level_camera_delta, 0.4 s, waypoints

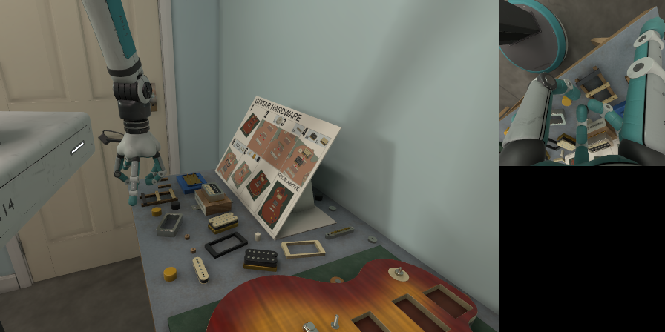R -273 363 703, 0 100 0, 90 0 43, 18, tips 0 -17 132, 110 -35 132, 10 14 132, -10 14 132, -108 -35 133. Camera 428, 2 39 92, 100 -4 0

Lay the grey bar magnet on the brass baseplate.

R495515511500500500501t500499500i504499496m500500500r500500500l497499497
